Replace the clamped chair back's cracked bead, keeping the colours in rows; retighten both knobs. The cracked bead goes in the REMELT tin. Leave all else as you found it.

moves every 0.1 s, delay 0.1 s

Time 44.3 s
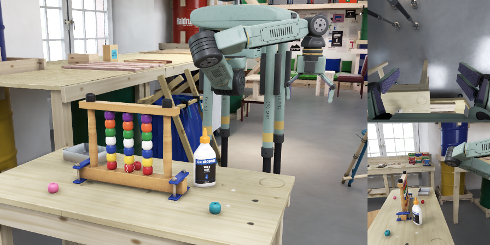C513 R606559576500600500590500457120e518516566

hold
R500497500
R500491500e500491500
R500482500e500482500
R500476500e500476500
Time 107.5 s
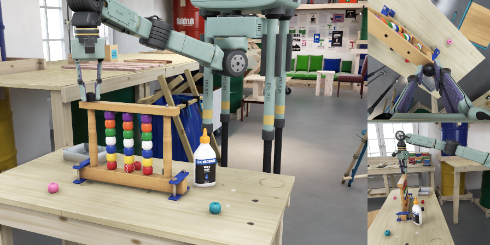C513 R437543515500600500412500452024e476505593

R499500500500438500500
R499500500500439500500
R499500500500437500500
R499499500500437500500
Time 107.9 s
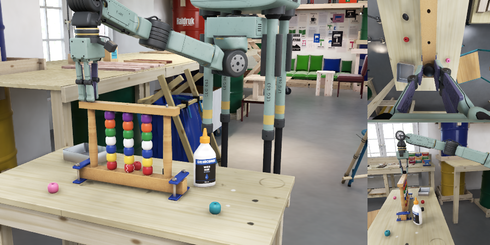C513 R437543515500600500482501402024e476505593

R499498500500437500500
R499497500500439500500
R500497500500441500500
R500496500500463500500
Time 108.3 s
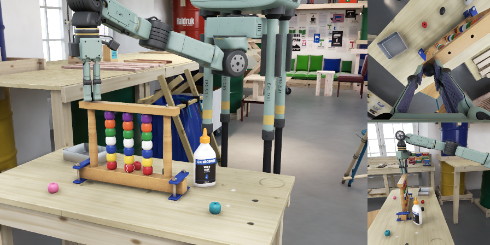C513 R437543515500600501565501424024e476506593

R500496500500485500500
hold
hold
R500496500500500500510
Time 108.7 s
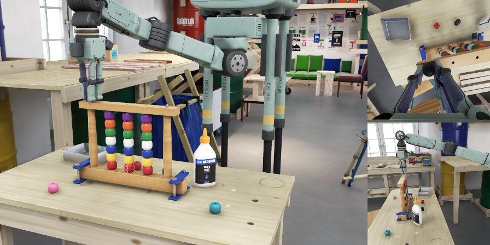C513 R437543515500600501581501441024e476506593

hold
hold
hold
R500501500500504500500
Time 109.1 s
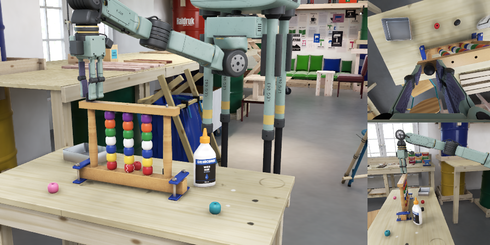C513 R437542516500600501581501441034e477505592

R500501500500525500500
R500501500500547500500
R500501500500559500500
R500500500500562501500
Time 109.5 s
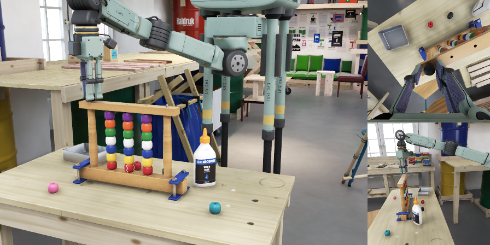C513 R437542515500600501538501407034e477505592

R500500500500563501500
R501500500499563500500
R500501500499563500500
R499500500500562500500
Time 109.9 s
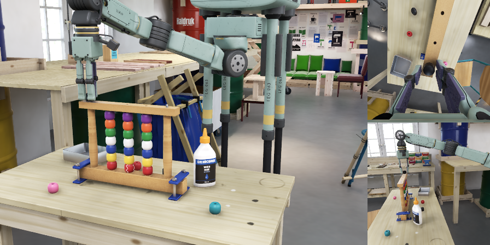C513 R437542515500600500460500408034e476505593

R500500500500561500500
R501501500500562500500
R500501501500562500500
R500500500500563500500
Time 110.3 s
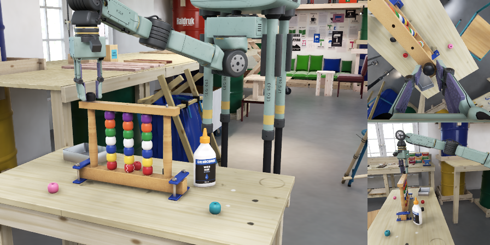C513 R437542515500600500404500473034e476504593

R500500500500562501500
R500500500500562501500
R500500500500562500500
R500500500500563500500
